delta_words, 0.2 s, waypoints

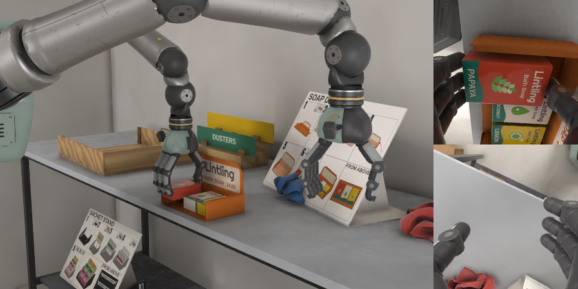R 219 281 1046, 0 100 -1, -92 0 40, 79, tips 0 -49 145, 23 48 147, 0 48 147, -23 47 147. L -91 400 1530, 0 100 0, 80 0 60, 81, tips 0 50 145, 23 -49 147, 0 -49 147, -23 -49 147. Base. Camera 453, 0 19 98, 100 0 0

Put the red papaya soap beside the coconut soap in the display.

R right 0 open 1t500500500i500500500m500500500r500500500 L left 1 down 17 tipaway 0 close 15t500479498i500511500m500511500r500511500 B500500500
